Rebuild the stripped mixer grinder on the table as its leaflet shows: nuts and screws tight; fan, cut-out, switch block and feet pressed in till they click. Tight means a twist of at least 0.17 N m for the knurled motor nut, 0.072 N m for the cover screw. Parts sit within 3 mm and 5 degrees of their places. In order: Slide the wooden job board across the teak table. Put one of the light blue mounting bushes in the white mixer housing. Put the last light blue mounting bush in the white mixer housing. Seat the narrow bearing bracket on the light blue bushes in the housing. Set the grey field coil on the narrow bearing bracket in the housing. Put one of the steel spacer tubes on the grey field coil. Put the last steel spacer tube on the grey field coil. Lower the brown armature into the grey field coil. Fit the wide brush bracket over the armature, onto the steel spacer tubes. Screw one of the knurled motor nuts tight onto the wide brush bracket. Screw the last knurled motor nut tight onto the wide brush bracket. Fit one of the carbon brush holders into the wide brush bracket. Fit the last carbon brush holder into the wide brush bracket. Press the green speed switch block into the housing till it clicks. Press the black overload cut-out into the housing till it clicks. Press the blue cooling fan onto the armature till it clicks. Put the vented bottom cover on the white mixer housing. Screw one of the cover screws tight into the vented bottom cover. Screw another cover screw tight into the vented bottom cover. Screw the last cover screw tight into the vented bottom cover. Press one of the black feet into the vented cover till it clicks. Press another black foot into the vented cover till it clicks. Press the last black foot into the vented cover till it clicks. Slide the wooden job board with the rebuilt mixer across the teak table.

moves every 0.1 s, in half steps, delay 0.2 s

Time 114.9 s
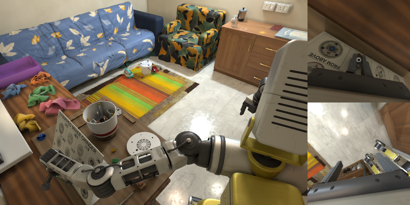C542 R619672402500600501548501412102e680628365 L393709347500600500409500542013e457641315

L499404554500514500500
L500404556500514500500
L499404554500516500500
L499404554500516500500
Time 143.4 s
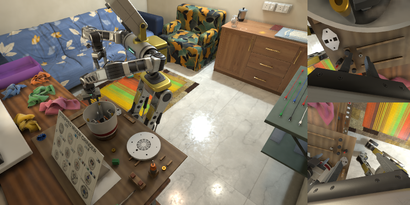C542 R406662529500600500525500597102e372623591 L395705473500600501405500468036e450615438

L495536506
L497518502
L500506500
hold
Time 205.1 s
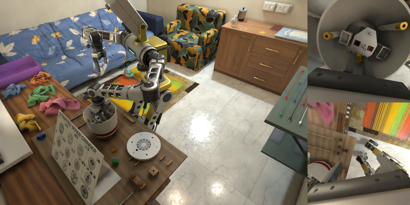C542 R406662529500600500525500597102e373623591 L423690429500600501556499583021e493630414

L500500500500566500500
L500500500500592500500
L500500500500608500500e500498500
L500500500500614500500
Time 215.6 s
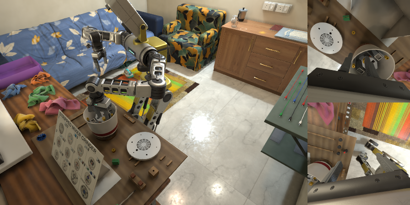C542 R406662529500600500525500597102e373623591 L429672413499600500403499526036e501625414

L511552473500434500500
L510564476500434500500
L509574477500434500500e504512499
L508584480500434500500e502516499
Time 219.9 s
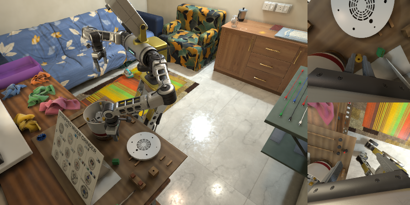C542 R406662529500600500525500597102e373623591 L445699405499600500503500400020e516633414

L505456511502432499500
L501464512500432500500
L498470511500430500500
L496472508500430500500
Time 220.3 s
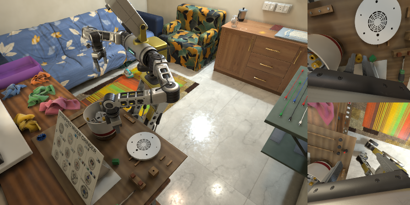C542 R406662529500600500525500597102e373623591 L446690407499600500545501411020e518632415

L496476508500432500500
L491478508500432500500
L490480510500432500500e487486499
L488482511500432500500
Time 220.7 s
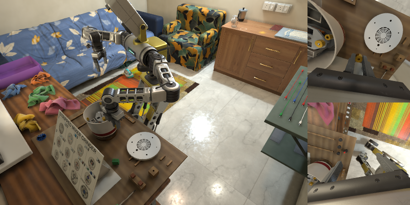C542 R406662529500600500525500597102e373623591 L445684409499600500583500444020e518631415

L487482513500432500500
L484484516502432499500
L478484520502432499500
L470484528500430500500
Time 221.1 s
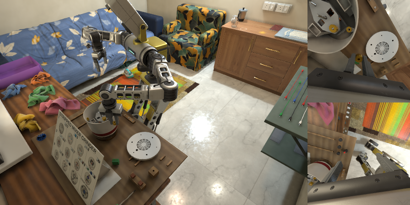C542 R406662529500600500525500597102e373623591 L443680412500600499600500491020e515629414

L458486541498432501500
L447490553500436500500
L433496565500448500500
L424502574500462500500e414484506
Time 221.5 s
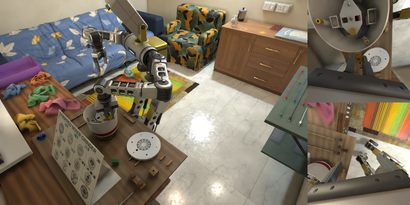C542 R406662529500600500525500597102e373623591 L435677419500600499592501540020e509627414

L422504578501472502500e409486512
L426506575501476502500e412490517
L437516563501482502500
L452524547500488500500
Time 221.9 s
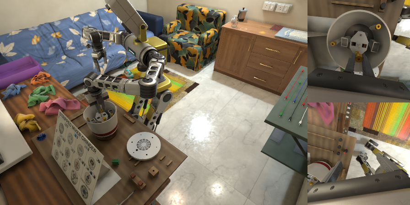C542 R406662529500600500525500597102e373623591 L419678435500600499577500563020e491624415

L475530524500494500500
L493530507
L500518500
hold
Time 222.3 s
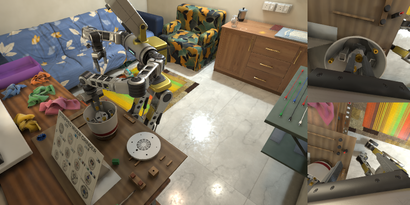C542 R406662529500600500525500597102e373623591 L411683443501600499572500569020e478625418

hold
hold
L502504499
L502508499
L502510499
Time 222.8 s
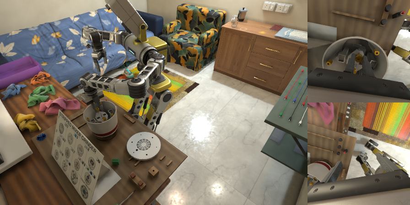C542 R406662529500600500525500597102e373623591 L411684443500600499572500569020e478626418

L500510500
L500510500
L500510500
L500508500
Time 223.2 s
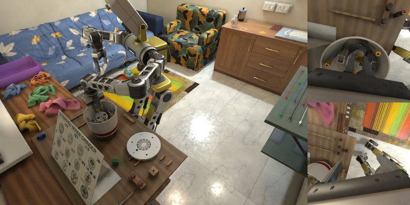C542 R406662529500600500525500597102e373623591 L411687443500600499572500569020e479627418

L500508500
L500510500
L500510500
hold
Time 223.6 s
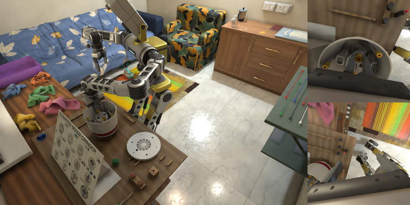C542 R406662529500600500525500597102e373623591 L411689443500600499572500569020e478628418

L500502500
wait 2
L500502500500532500500
L500502500500568500500
L500502500500594500500
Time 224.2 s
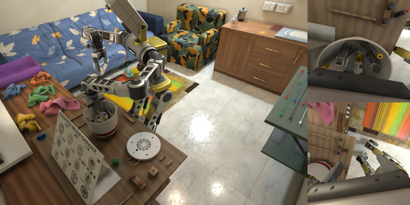C542 R406662529500600500525500597102e373623591 L411689443500600500572500569020e478628418

L500502500500606500500
L500502500500612500500e500500500
L500502500500614500500
L500502500500616500500
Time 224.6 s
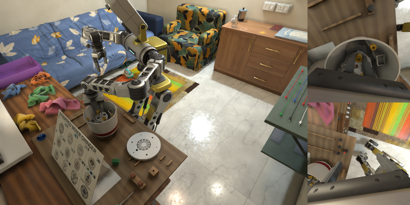C542 R406662529500600500525500597102e373623591 L411689443500600500599500514020e478629417

L500502500500616500500
L500502500500614500500e500500500
L500502500500614500500
L500502500500614500500
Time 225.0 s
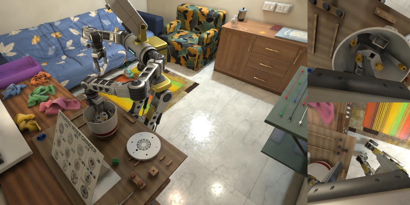C542 R406662529500600500525500597102e373623591 L411689443500600500576500435020e478630417

L500502500500614500500
L500502500500614500500
L500502500500616500500e498494501
L500502500500616500500
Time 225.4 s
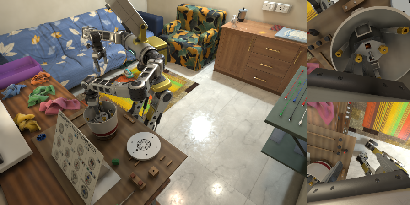C542 R406662529500600500525500597102e373623591 L411689443500600500503500400020e479630417

L500502500500614500500
L500502500500614500500
L500502500500614500500
L500502500500614500500
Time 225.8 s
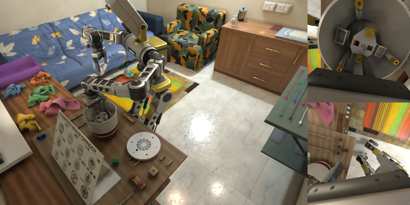C542 R406662529500600500525500597102e373623591 L411690443500600500420500440020e479630417

L500502500500614500500
L500502500500616500500
L500502500500616500500e500498500
L500502500500614500500
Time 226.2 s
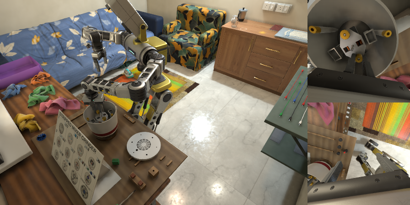C542 R406662529500600500525500597102e373623591 L411690443500600500402500520020e479631417

L500502500500614500500
L500502500500614500500
L500502500500612500500
L500502500500594500500
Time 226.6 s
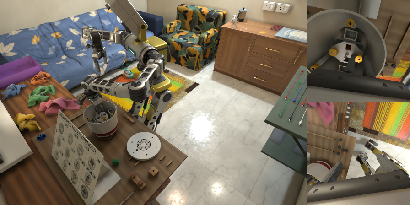C542 R406662529500600500525500597102e373623591 L411690443500600500441500581020e478631417

Re500502500 L500502500500570500500e500496500
L500502500500540500500
hold
hold
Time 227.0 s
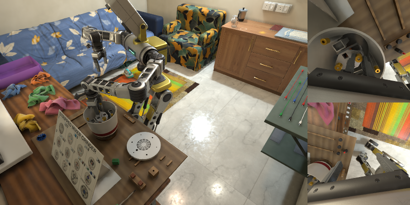C542 R406662529500600500525500597102e373623591 L411690443500600500505500600020e478631417

hold
L500502500500498500510
L500502500500498500508
hold
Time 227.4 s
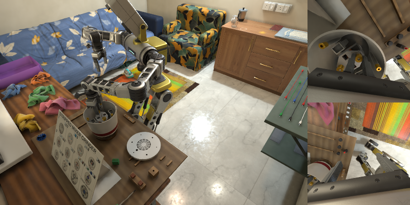C542 R406662529500600500525500597102e373623591 L411690443500600500512500599026e478631417

hold
L500500500500482500500
L500500500500450500500
L500500500500420500500
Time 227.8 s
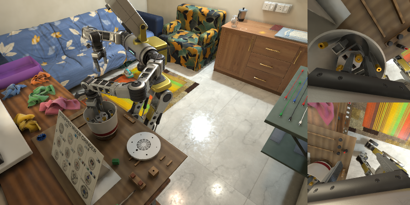C542 R406662529500600500525500597102e373623591 L411690443500600500510500600028e478631417

L500500500500400500500
L500500500500388500500
L499500498500384500500e498492501
L499500498500384500500
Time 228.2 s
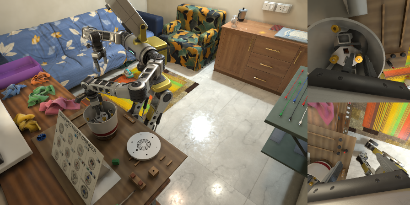C542 R406662529500600500525500597102e373623591 L411690443500600500441500581028e478631417

L500500500500384500500
L501500502500384500500
L500500500500384500500
L500500500500384500500
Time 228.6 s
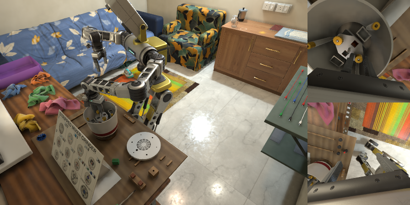C542 R406662529500600500525500597102e373623591 L411690443500600500400500509028e478630417

L500500500500384500500
L500500500500384500500e498490501
L500500500500384500500
L500498500500384500500
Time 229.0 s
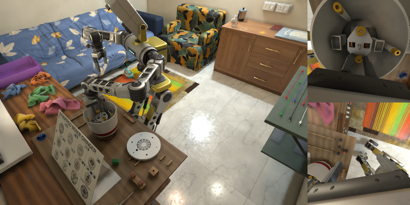C542 R406662529500600500525500597102e373623591 L411690443500600500421500439028e479631417

L500500500500386500500
L500500500500386500500
L500500500500384500500
L500500500500384500500
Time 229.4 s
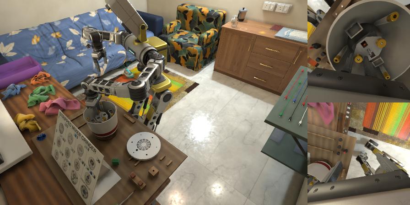C542 R406662529500600500525500597102e373623591 L411690443500600500494500400028e479630417

L500500500500384500500
L500500500500384500500e498490501
L500500500500384500500
L498500501500384500500
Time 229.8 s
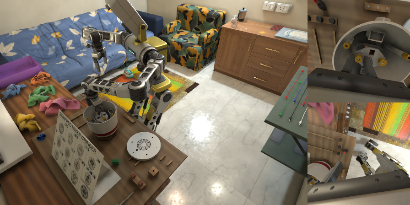C542 R406662529500600500525500597102e373623591 L411690443500600500571500430028e479630417

L500500500500384500500
L500500500500384500500
L500500500500384500500
L500500500500396500500
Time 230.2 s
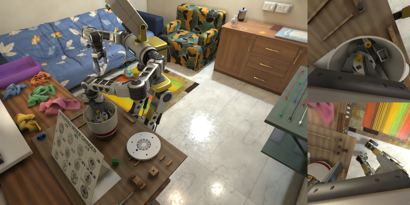C542 R406662529500600500525500597102e373623591 L411690443500600500600500508028e479629417

L500500500500416500500
L500500500502446499489e498492501
L500500500502476499500
L500500500500494500500
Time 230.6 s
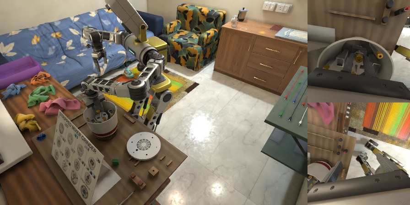C542 R406662529500600500525500597102e373623591 L411690443500600500572500570028e479629417

hold
L500500500500518500500
L500500500500550500500
L500500500500580500500
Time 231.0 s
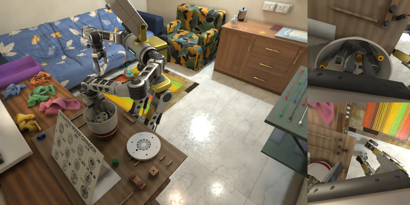C542 R406662529500600500525500597102e373623591 L411690443500600500568500573021e478628417

L500500500500602500500
L500500500500612500500
L500500500500614500500
L500500500500616500500
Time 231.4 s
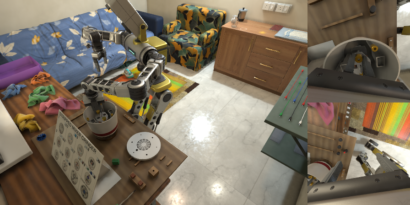C542 R406662529500600500525500597102e373623591 L411690443500600500598500519021e478629417

L500500500500616500500e498494501
L500500500500616500500
L500500500500616500500
L500500500500616500500
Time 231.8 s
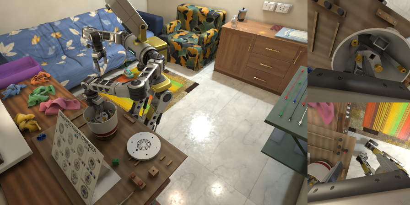C542 R406662529500600500525500597102e373623591 L411690443500600500579500439021e478629417

L500500500500616500500
L500500500500616500500
L500500500500616500500
L500500500500616500500e500498500
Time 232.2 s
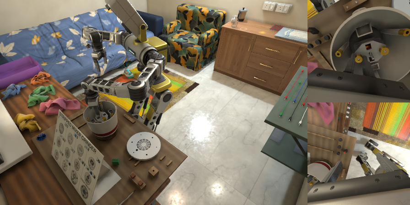C542 R406662529500600500525500597102e373623591 L411690443500600500506500400021e478630417

L500500500500616500500
L500500500500616500500
L500500500500616500500
L500500500500616500500
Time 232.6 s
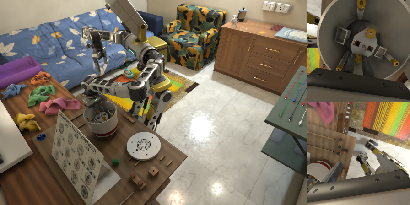C542 R406662529500600500525500597102e373623591 L411690443500600500429500430021e478630417

Re500502500 L500500500500616500500e500496500
L500500500500616500500
L500500500500616500500
L500500500500616500500
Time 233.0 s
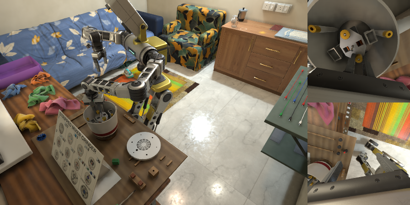C542 R406662529500600500525500597102e373623591 L411690443500600500400500508021e478630417

L500500500500616500500
L500500500500616500500
L500500500500616500500e498494501
L500500500500604500500
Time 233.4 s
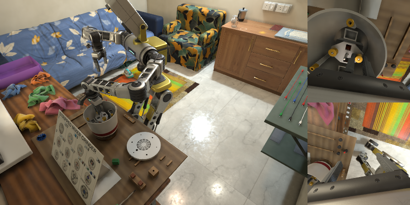C542 R406662529500600500525500597102e373623591 L411690443500600500440500580021e479631417

L500500500500584500500
L500500500500554500500
L500500500500524500500
hold
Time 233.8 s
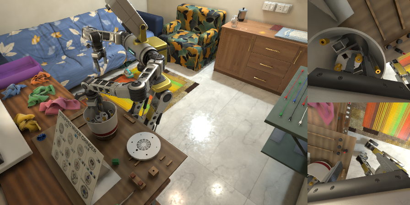C542 R406662529500600500525500597102e373623591 L411690443500600500505500600021e479631417

hold
L500500500500500500510
L500500500500500500508
hold
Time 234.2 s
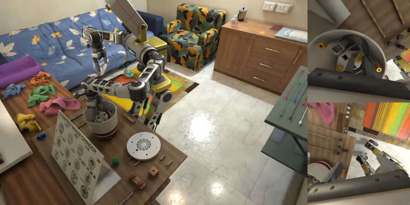C542 R406662529500600500525500597102e373623591 L411690443500600500511500599021e479631417

hold
L500500500500494500500
L500500500500468500500
L500500500500436500500
L500500500500408500500
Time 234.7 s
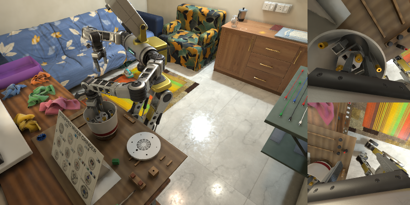C542 R406662529500600500525500597102e373623591 L411690443500600500507500600029e479631417

L500500500500392500500
L500500500500386500500
L500500500500384500500e500496500
L500500500500384500500
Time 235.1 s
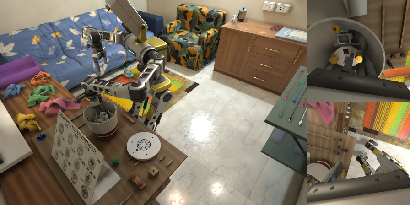C542 R406662529500600500525500597102e373623591 L411690443500600500450500587029e479631417

L500500500500384500500
L500500500500384500500
L500500500500384500500e498492501
L500500500500384500500
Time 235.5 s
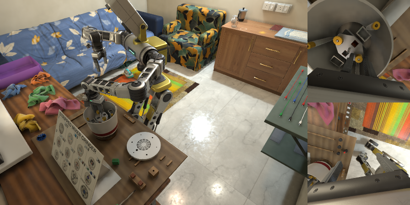C542 R406662529500600500525500597102e373623591 L411690443500600500402500519029e478631417

L500500500500384500500
L500500500501386502500
L500500500500386500500
L500500500500384500500
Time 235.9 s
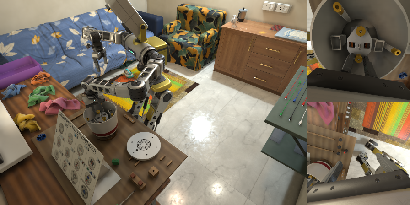C542 R406662529500600500525500597102e373623591 L411690443500600500421500439029e478630417

L500500500500384500500e498492501
L500500500500384500500
L498498501500384500500
L500500500500384500500
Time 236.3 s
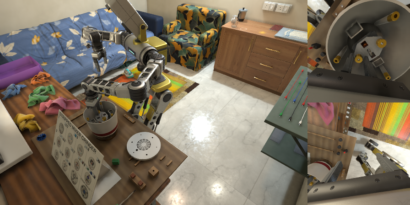C542 R406662529500600500525500597102e373623591 L411690443500600500494500400029e479630417

L500500500500384500500
L500500500500384500500
L500500500500386500500
L500500500500386500500e500496500
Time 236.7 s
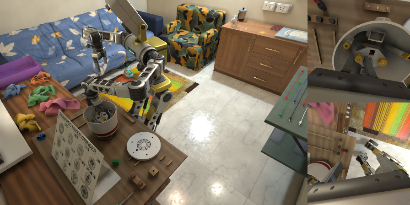C542 R406662529500600500525500597102e373623591 L411690443500600500571500430029e479630417

L500500500500384500500
L500500500500384500500
L500502500500388500500e498494501
L500500500500406500500
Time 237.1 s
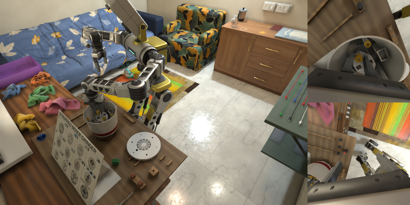C542 R406661529500600500525500597102e373623591 L411690443500600500600500507029e479629417

L501498502500430500489
L500498500500460500500
hold
hold
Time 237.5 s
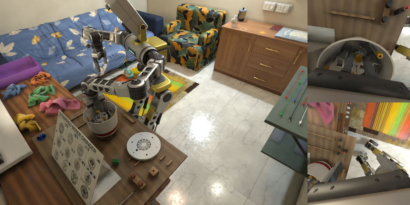C542 R406662529500600500525500597102e373623591 L411690443500600500570500572020e478628417

L502500499500506500500
L502500499500534500497
L500500500500566500500
L500500500500592500500
